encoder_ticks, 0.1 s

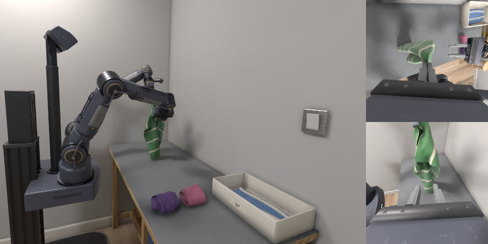R joints 8 24 19 85 32 62 -88, 519 -49 1061, 13 84 -53, 99 -15 1, 33. L joints 6 37 55 44 -30 105 17, 526 117 1156, 5 -40 -91, -26 -89 38, 2. Torso joints 410. Base. Camera 65 -1225 1231, 46 88 -14, 89 -46 4
2136,2319,2260,3011,2416,2752,1051,33,2113,2464,2669,2547,1712,3246,2237,2,410,0,0,2048

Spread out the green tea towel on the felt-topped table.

2150,2267,2278,3118,2489,2636,1028,33,2113,2464,2669,2547,1712,3246,2236,0,410,0,0,2048
